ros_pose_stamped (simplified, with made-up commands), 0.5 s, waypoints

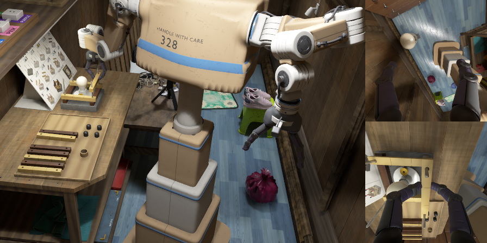R -198 -586 137, 3 2 -100, -36 93 1, 13, tips 0 -15 145, 0 15 146. L 400 393 467, 0 0 -100, 0 -100 0, 126, tips 0 75 146, 0 -74 147. Base. Camera 1243 452 1113, -76 -29 -57, -41 91 7
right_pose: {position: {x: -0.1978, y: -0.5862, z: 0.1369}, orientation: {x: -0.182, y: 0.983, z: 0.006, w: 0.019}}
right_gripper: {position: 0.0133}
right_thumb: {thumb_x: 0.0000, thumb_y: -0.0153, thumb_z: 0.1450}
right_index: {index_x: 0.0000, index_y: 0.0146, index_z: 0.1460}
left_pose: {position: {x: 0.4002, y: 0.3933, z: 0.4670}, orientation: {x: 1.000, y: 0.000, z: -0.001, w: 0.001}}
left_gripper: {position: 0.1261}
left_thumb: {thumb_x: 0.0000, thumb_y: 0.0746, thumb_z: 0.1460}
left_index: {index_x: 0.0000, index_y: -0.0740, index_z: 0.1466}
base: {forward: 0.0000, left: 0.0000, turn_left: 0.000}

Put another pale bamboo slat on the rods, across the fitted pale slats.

right_pose: {position: {x: -0.1975, y: -0.5866, z: 0.0978}, orientation: {x: -0.182, y: 0.983, z: 0.007, w: 0.018}}
right_gripper: {position: 0.0000}
right_thumb: {thumb_x: 0.0000, thumb_y: -0.0098, thumb_z: 0.1425}
right_index: {index_x: 0.0000, index_y: 0.0046, index_z: 0.1420}
left_pose: {position: {x: 0.3994, y: 0.3934, z: 0.4672}, orientation: {x: 1.000, y: 0.000, z: -0.001, w: 0.001}}
base: {forward: 0.0005, left: 0.0002, turn_left: 0.000}
